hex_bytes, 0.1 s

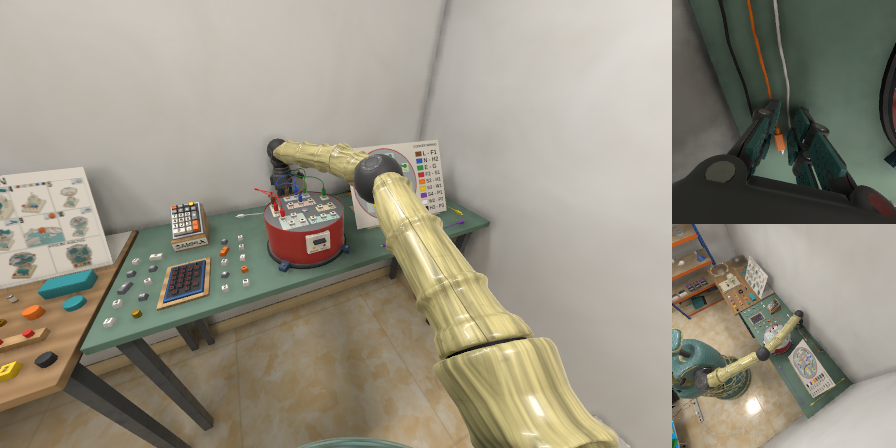R -215 474 859, 1 100 0, -7 0 -100, 21. Base. Head -18 34. Camera 496, 0 56 83, 100 0 0

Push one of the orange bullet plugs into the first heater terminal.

8068007FF800800800EB5800800800800800
